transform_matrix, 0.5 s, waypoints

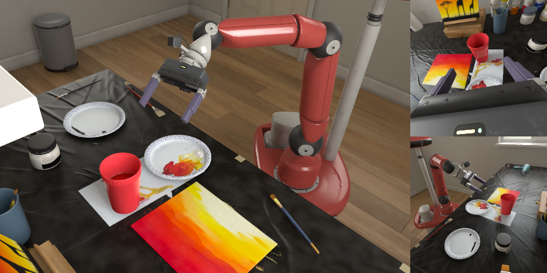R 345 -453 929, 75 -43 -50, -50 -87 0, 110. Camera 1085 -373 1445, -78 2 -63, -1 100 4
matrix: 0.434 -0.499 0.750 0.345 -0.254 -0.867 -0.430 -0.453 0.864 -0.004 -0.503 0.929; gripper: 0.110

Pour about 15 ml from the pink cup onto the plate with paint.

matrix: 0.513 -0.451 0.730 0.406 -0.258 -0.892 -0.371 -0.499 0.819 0.002 -0.574 0.897
